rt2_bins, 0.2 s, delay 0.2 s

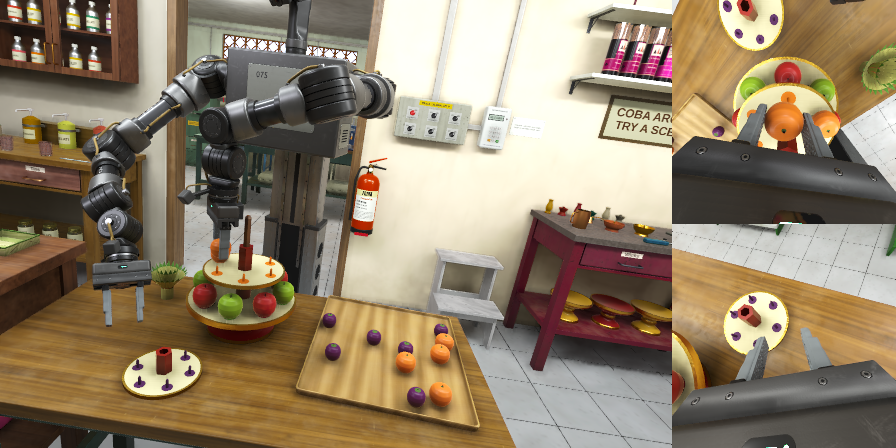R 607 -117 97, 48 46 -74, 69 -72 0, 47. L 445 8 227, 0 0 -100, -72 -69 0, 47. Base. Camera 1208 440 578, -94 -20 -29, -25 96 13

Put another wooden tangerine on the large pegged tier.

0 128 128 128 128 128 128 147 128 128 128 128 128 128 169 128 128 128
